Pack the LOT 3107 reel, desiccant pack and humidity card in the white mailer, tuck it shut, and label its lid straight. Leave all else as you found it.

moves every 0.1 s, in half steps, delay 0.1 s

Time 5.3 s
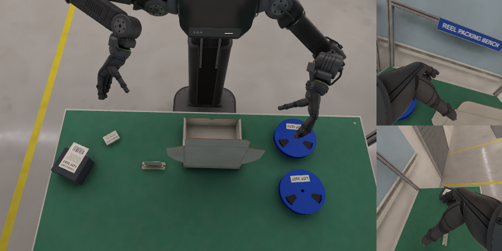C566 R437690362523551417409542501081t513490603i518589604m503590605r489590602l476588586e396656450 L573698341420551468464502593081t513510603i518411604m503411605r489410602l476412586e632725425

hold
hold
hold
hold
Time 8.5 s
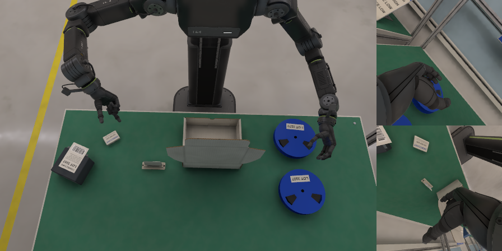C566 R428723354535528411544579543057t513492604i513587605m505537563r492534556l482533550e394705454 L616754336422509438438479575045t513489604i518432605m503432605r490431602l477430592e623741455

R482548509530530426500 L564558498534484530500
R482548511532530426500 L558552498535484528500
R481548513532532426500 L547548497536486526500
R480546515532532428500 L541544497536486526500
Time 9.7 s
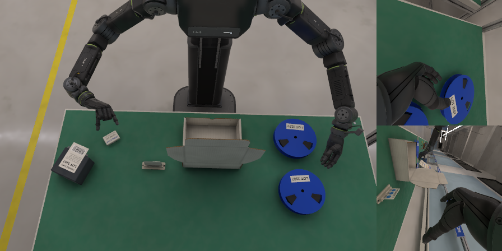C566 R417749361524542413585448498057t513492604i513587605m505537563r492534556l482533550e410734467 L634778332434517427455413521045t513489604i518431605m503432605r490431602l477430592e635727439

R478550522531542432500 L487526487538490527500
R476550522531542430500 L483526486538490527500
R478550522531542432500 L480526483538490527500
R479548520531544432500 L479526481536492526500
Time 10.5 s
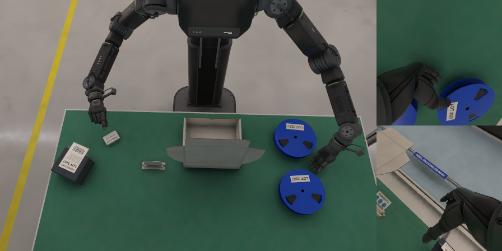C566 R409766367522556420513417446057t513492604i513587605m505537563r492534556l482533550e421741479 L628787326434525429482403483045t513489604i518431605m503432605r490432602l477430592e628728422

R484546516532546435500
R485544514534544433500
R486544510534544433500
R487542508536544436500
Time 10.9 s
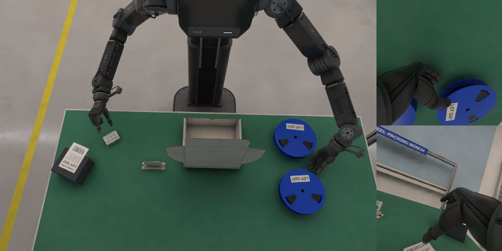C566 R407774370525562426466434433057t513492604i513587605m505537563r492534556l482533550e424741484 L628787326434526429483403481045t513489604i518431605m503432605r490432602l477430592e627728420

R489540507536542436500
R492536506538540436500
R495532503539538439500
R498528499536534447500e442452473
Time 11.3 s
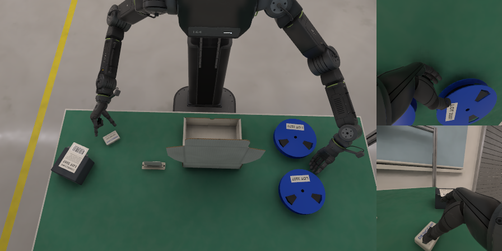C566 R405782371534566433427474437057t513492604i513587605m505537563r492534556l482533550e417734484 L628787326434526429483403481045t513489604i518431605m503432605r490432602l477430592e627728420

R498522499530526459500
R498512499520518471500
hold
hold
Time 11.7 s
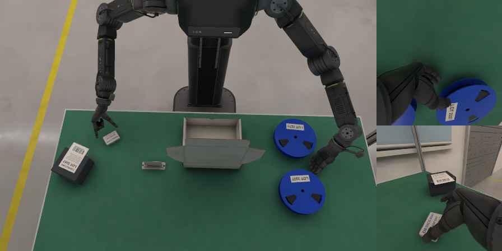C566 R405785370540568438417498445057t513492604i513587605m505537563r492534556l482533550e411729480 L628787326434526429483403481045t513489604i518431605m503432605r490432602l477430592e627727420

R501500503
hold
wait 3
R499498502 L499496504
hold
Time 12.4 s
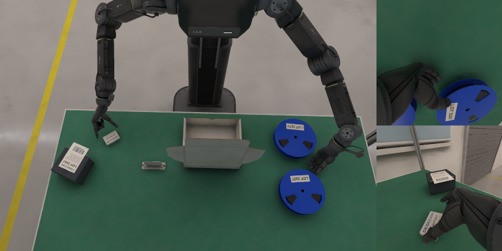C566 R405786370540568439416500445057t513492604i513587605m505537563r492534556l482533550e410728480 L628787326434526429483403481045t513489604i518431605m503432605r490432602l477430592e627727420

hold
R499498502
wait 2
L489502490
L477506480
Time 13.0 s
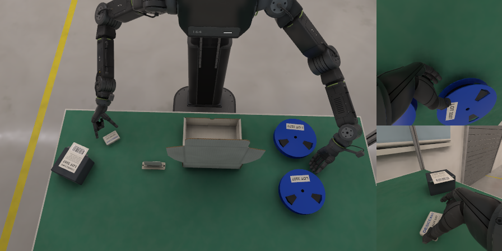C566 R405785370540568439416500445057t513492604i513587605m505537563r492534556l482533550e410728480 L628787326434526429483403481045t513489604i518431605m503432605r490432602l477430592e627727420

L468506469
L465504465t500497500i500503500m500502500r500503500l500502500
L467502466t500495500i500505500m500505500r500505500l500505500
L469500471i500505500r500505500
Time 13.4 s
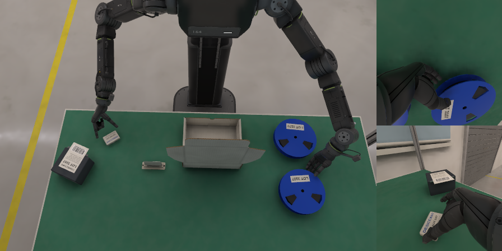C566 R405785370540568439416500445057t513492604i513587605m505537563r492534556l482533550e410728480 L623788322434526429483403481044t513489604i518432605m503432605r490432602l477430592e624728416

L481500481t500496500i500505500m500504500r500505500l500504500
L490498492t500496500i500505500m500504500r500505500l500505500
Lt500496500i500506500m500504500r500505500
Lt500496500i500506500m500504500r500505500l500504500
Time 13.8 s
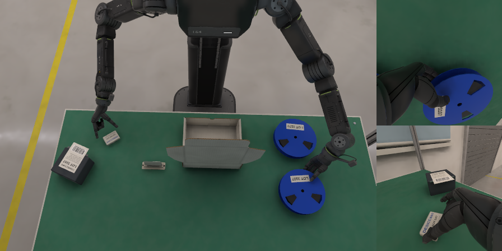C566 R405785370540568439416500445057t513492604i513587605m505537563r492534556l482533550e410728480 L619788318434526429483403481031t513483604i518439605m503439605r490440602l477437592e621728412

Lt500496500i500506500m500504500r500505500l500505500
Lt500496500i500506500m500504500r500505500l500505500
Lt500501500i500501500m500504501r500500499l500505500
L499496502m500504501r500499500l500499500
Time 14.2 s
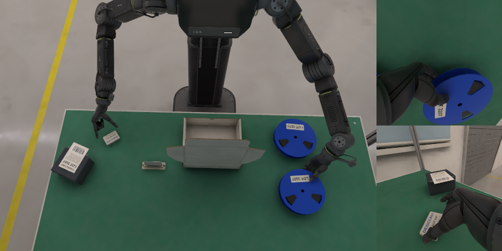C566 R405785370540568439416500445057t513492604i513587605m505537563r492534556l482533550e410728480 L619788318434526429483403481025t513481605i518444606m503443605r489444603l477442592e621728412

L499482502m500505500l500499500
L501466503t500498499i500502499m500502499l500501500
L501444503501500498500t501485497i500509498m500504498r500502499l500501500
L503428505499502496500t502474492i499514496m500506497r500504499l500502500
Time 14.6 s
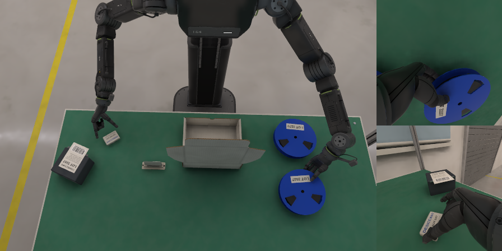C566 R405785370540568439416500445057t513492604i513587605m505537563r492534556l482533550e410728480 L619786318435526429483403481025t513482605i518445606m503446606r489443602l477442592e622728413

L501418509499506485500t503467487i499518493m500509496r500505499l500502500
L502418513499510472500e552456527
L502422520500512462500i500520492m501511496r500503499l500502500
L502424526500512460500l500502500
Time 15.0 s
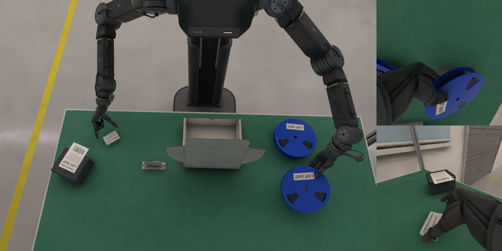C566 R405785370540568439416500445057t513492604i513587605m505537563r492534556l482533550e410728480 L620774319435532431474405481020t513478604i517446605m503446605r489446602l477444592e629723418

L503420541503514459500l500502499
L506418559504516461500
L508416580506516468500t503468487i496518493m500510496l500502500
L506422599507514479500
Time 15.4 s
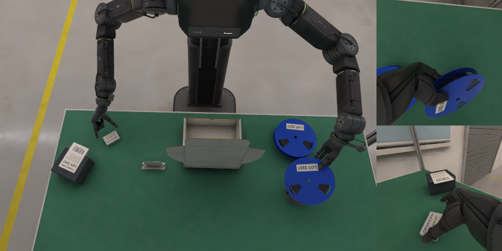C566 R405785370540568439416500445057t513492604i513587605m505537563r492534556l482533550e410728480 L621761325440548436450415482020t513479604i520447605m504447605r489446601l477446591e638713424

L501432614509512492500
L494444622508512507500
L483460625508512521500i501520493l500502500
L470472625504512533500e510328566
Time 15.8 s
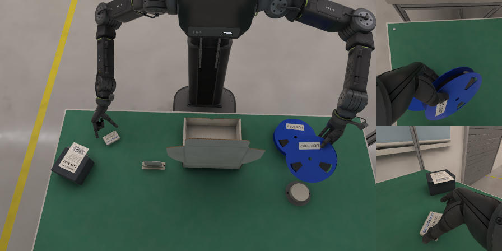C566 R405785370540568439416500445057t513492604i513587605m505537563r492534556l482533550e410728480 L621750343441556442442420483020t514479604i516446605m503447605r489447601l477448592e647695438

L460484615502510540500
L456492603500506544500
L449500586498506546500t501469486i499520492l500502499
L439508573495506547500
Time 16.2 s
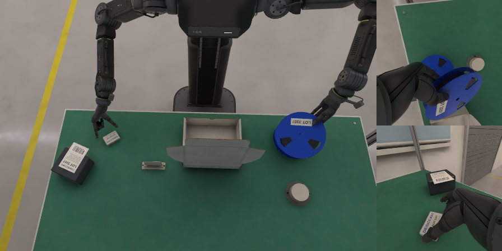C566 R405785370540568439416500445057t513492604i513587605m505537563r492534556l482533550e410728480 L614746364427543447458410484020t514479605i518446606m504447605r489447601l477449592e648669448

L426514560493508548500
L413520547493508548500
L398524534491510546500
L386528520489512541500
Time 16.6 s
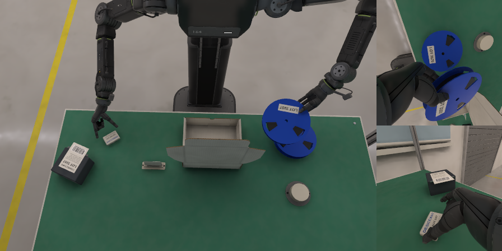C566 R405785371540568439416500445057t513492604i513587605m505537563r492534556l482533550e410728480 L602748375416520449484402488020t514479604i516446606m504447605r489447601l476450591e648670453

L376530506489516534500t500469487l501500500
L372530492489516528500
L370528479490518518500
L371524469489520509500
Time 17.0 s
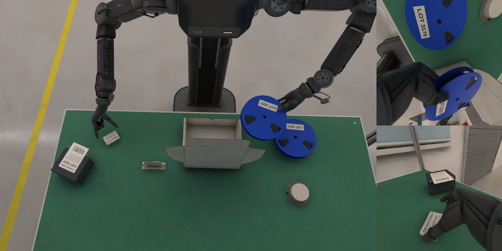C566 R405785371540568439416500445057t513492604i513587605m505537563r492534556l482533550e410728480 L581752377410499456505400494020t514479604i516446606m503447605r489447601l477449591e649682447

L372518460490524497500
L376514453491526489500
L386508450492528479500
L398502450493528470500e452542394
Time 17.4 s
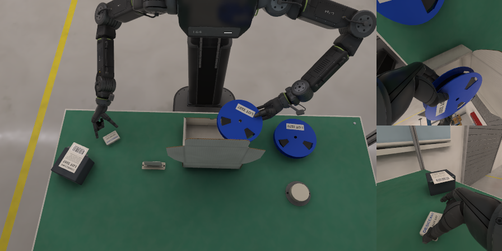C566 R405785370540568439416500445057t513492604i513587605m505537563r492534556l482533550e410728480 L559756371405495469506400498020t514479604i516446606m503447605r489447601l477449591e646699434

L416498456493526464500e451522398
L430494458493524462500t499469487m500509497l500501500
L442492464494524460500
L449490469496522461500
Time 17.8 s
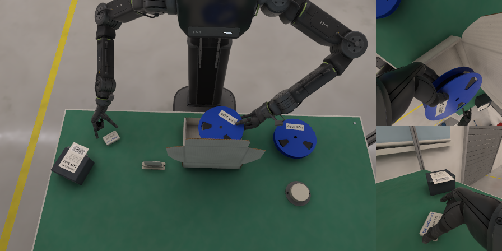C566 R405786370540568439416500445057t513492604i513587605m505537563r492534556l482533550e410728480 L541757363402516487484401503020t513479604i516446606m503447605r489447601l477449592e635705413

L456488473496522461500
L462488475498520461500
L467486479497520463500
L471488484497516470500
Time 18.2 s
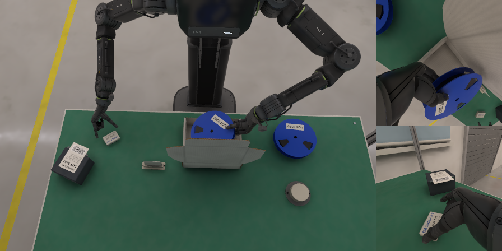C566 R405786370540568439416500445057t513492604i513587605m505537563r492534556l482533550e410728480 L534756358408539499462408509020t512479604i516446606m503446605r489447601l477449592e626704400

L482492492498510480500
L492496498
hold
L504498501499500502500
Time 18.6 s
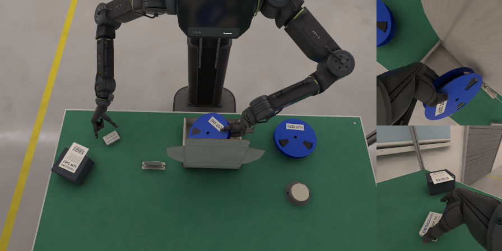C566 R405786370540568439416500445057t513492604i513587605m505537563r492534556l482533550e410728480 L531755356413549504452413512020t512479604i516446606m503446605r489447601l477449592e622703396

hold
L501498503
L501500503
L501518504501500504500
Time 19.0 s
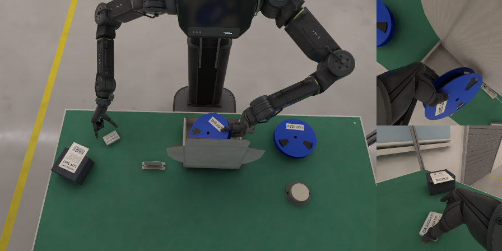C566 R405786370540568439416500445057t513492604i513587605m505537563r492534556l482533550e410728480 L531755356413549504452413512020t512479604i516446606m503446605r489447601l477449592e622703396

L501540504
L500560506502500507500r501502500l499502500
L498568506501500509500
R501498503 L498566506e492528506
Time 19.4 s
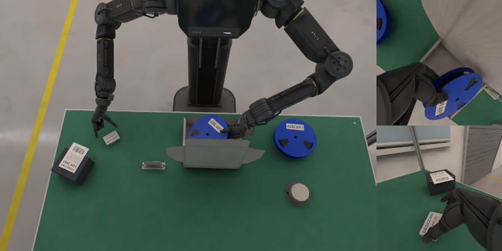C566 R405785370540568439416500445057t513492604i513587605m505537563r492534556l482533550e410728480 L531761357412547505454412512020t512479604i516446606m503446605r489447601l476449592e621706397

L501556504501498504500t500469487l501503499
L501544504
L501538503499498502500
L501532503499500502500
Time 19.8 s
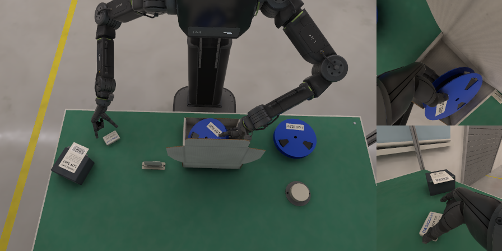C566 R405785371540568439416500445057t513492604i513587605m505537563r492534556l482533550e410728480 L530772357410544504457411511020t512479604i516446606m503447605r490447602l476449592e620711398

L503532503500500500500t499476492i501516494m501507497l500502500
L503526503499500496500t499492498i501506498m500502499r500501500l500501500
R502500501 L504520501499500489500t500501500i500499500m500499500r500499500l500499500
R504512499 L504514501499500485500i499498500m500498500r500498500l500498500
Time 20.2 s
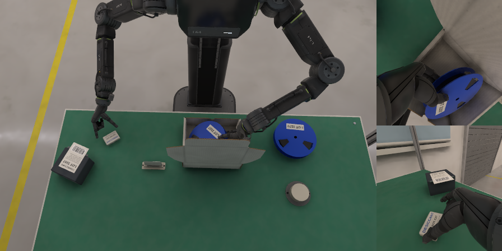C566 R405785371540568439416500445057t513492604i513587605m505537563r492534556l482533550e410728480 L530777357410544504456411511021t512480605i517447605m503447605r490447602l476449592e619713398

R508526496 L503512503499500483500t500501499i499497500m500498500r500497500l500498500
R509536492 L501510503499500483500t500501500i499498500m500498500r500497500l500498500
R509540490 L501510503499500483500t500503500i499496500m500496500r500496500l500498500
R509536492 L502510501499500483500t500507500i500491500m500491500r500491500l500487500
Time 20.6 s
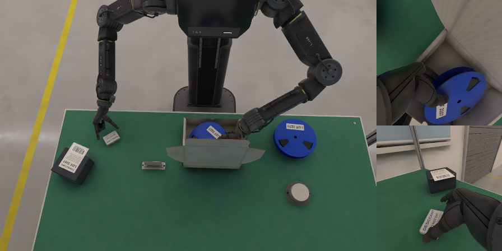C566 R406789370540568439416500445057t513492604i513587605m505537563r492534556l482533550e412731479 L531780357415553504448415511026t513482604i516443606m503444605r490444602l476447592e617713396

R508530496t500503500i500497500 L501510503497500482500t500510500i501485499m500487500r500489501l501484500
R505522497t500508500i500492501 L501508503499500485500t500510500i502483498m500488500r500488500l501481499
R505518497t500512500i500488500 L501508503499500485500t500506500i502490499r500491500l501491499
Rt500507501i500495501m500500499r500500499l500500499 L499510502499500485500i501498500l501495499
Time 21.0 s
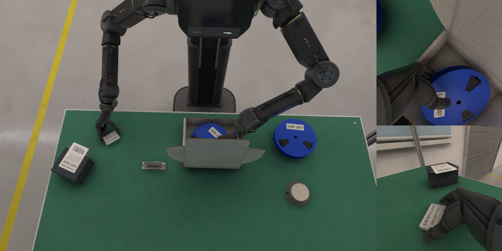C566 R407796368540568439416500445047t513498605i513579607m505537563r492534556l482533550e415736476 L531782357421562504439422512052t512492604i517425605m503430605r490431602l476427592e613713394

Rt500517501i500485500m500500497r500500497l500500498 L499510502499500483500l500499500
R502500501t501529499i502472499l501500498 L499510502501498484500t500506500i500497501m501494500r500494500l500497499
Rt501532497i502468497m500500497l501500498 L499510502501498485500t500509500i500492500m501489500r500491500l500494498e478496484
Rt500532496i502468496m500500497r500500498l501501498 L499510502500498487500i500492500m500491500
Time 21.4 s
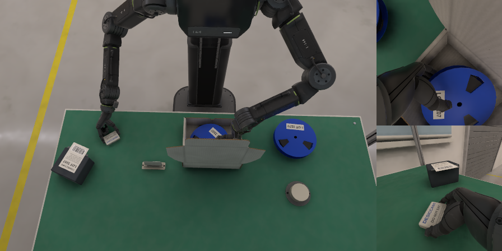C566 R407796368540568439416500445041t514503605i513576607m505537560r492534553l482533548e415736476 L531785357428569503432428512060t512496604i518421605m503425605r490425602l477424591e609713391

Rt500532496r500500498 L499508504499500489500m500496500
Rm500500497r500500498l500500498 L499508502499500489500
Rr500500498l500500498 L497508501501500490500i500501500
L497508501501498490500i500503501
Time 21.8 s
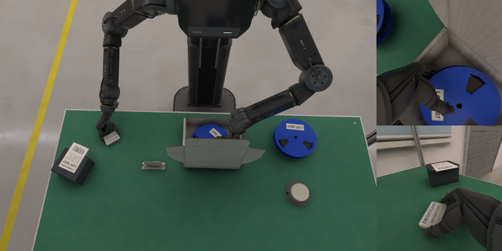C566 R407796368540568439416500445040t513503605i512575607m505537557r492534551l482533546e415736476 L531787357432574503427433512073t512502604i518414605m503419605r490419602l477419589e606713389

Rm500500498r500500498l500500498 L497506501501498490500t500503500i500500501m500497499r500497500l500497499
L499504502499498489500t500508499i500496500m500490500r500492500l499494497
R501498503 L501502503501500492500i500495499m500490500r500492500l499494497
R501486504m500501498r500501499l500501499 L501500503501498492500i500496498m500492499
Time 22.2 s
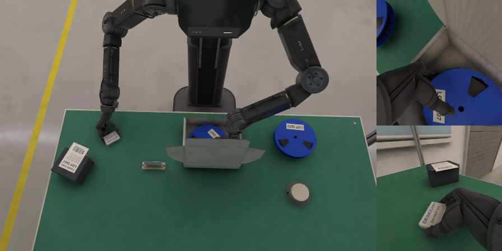C566 R407796368540568439416500445040t513503605i512575607m505537555r492534549l482533544e415736476 L531788357436577503424436511080t512506604i518413605m503414605r490415602l477417588e604714388

R498468508 L503498503501498492500i500498499m500497499
R495450509 L504498501501498492500
R494438513 L504494501
R494432513500500500500r500501499l500501499 L504486501499500496500m500502500e493484489
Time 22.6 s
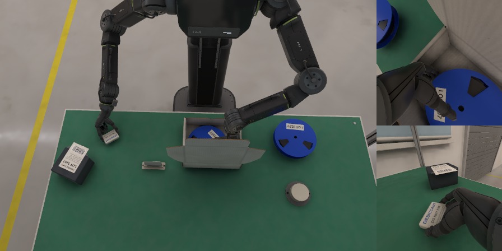C566 R407792369540568439416500445041t513503605i512575607m505538553r492534548l482534543e414734477 L531788357440580503420440510081t512511603i518410604m503408605r490410602l476412586e602713387

R496432513 L503474503499500496500e498472487
R499442510 L504454501m500502501e502452482
R499454508 L502436501e503434478
R500472506 L502432501e503426478
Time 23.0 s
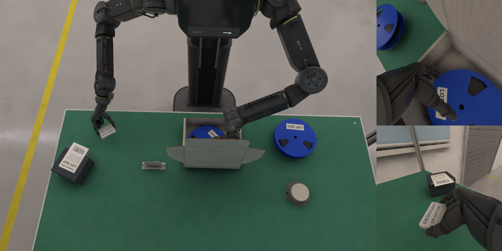C566 R405780371540568439416500446041t513503605i512575607m505538553r492535547l482535543e408725482 L531783357443582503419443510081t512511603i518410604m503410605r490410602l476412586e602706385

L501440503e500432481
R501494503 L501460503e499456489
Le499480496
hold
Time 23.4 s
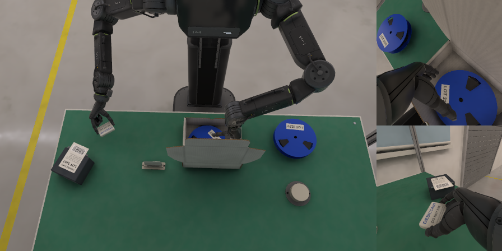C566 R405778371540568439416500445041t513503605i512575607m505538553r492535547l482535543e408724482 L531774357443582502419443510081t512511603i518410604m503410606r490410602l476412586e603698382

R502498501
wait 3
L504500501
R503496503
hold
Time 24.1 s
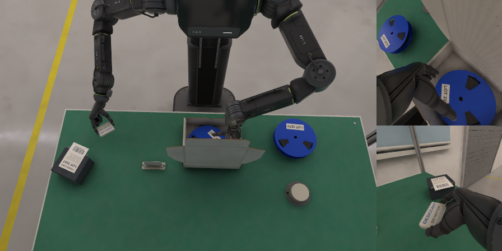C566 R405778371540568439416500445041t513503605i512575607m505538553r492535547l482535543e408724482 L531773357443582503419443510081t512511603i518410604m503410606r490410602l476412586e603697382

hold
hold
R522498497501498498500 L511478504e507474498
R547496492501494498500 L520458502t500498501i500508502m500503500r500503500l500502501e515452499
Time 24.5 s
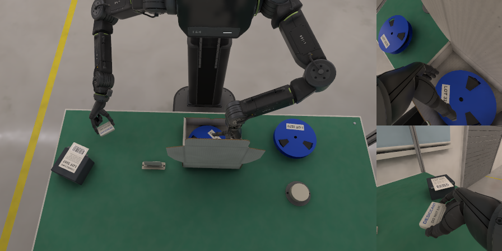C566 R406778371540568439416500445041t512503605i512575607m505538553r492535547l482535543e408724482 L532773357443582503419443510081t512511603i518410604m503410606r490410602l476412586e603697382

R580492486501488496500e501512485 L529444501493506502500t500492502i500514502m500508500r500508500l501506503e531446508
R605488482501486496500e504516480 L534444500485514506500t500488501i500516501m500511499r500512500l501508504e545456517
R620482480501484496500 L537456504476524509500t500489501i500512500m500511500r500511500
R627478478499482497500 L539468504471528512500i500510500m500512500r500511500l500507503
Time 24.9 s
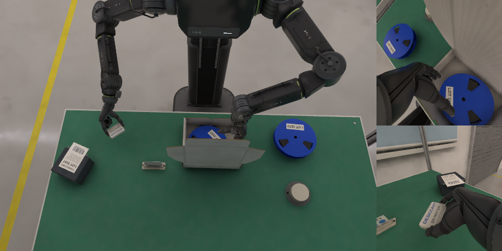C566 R419777368545568442420502440041t512503605i512575607m505538553r492535547l482535543e408726480 L536765357441581501420442516067t512503605i518426606m503420605r490420602l477419589e608690383

R630476481499480497500 L541480503467530512500t500496499i500512500m500512500r500512500l500510502
R630474481499480497500e517536466 L548486501467528512500t500496498i500512500m500512500r500512500l500511501
R630474481499482497500e521538461 L552490500465528512500t500493499i500505500m500512500r500512500l500512500
R630476481498482499500e527544456 L558492498465526512500t500490500i500505500m500507500r500505500l500511500
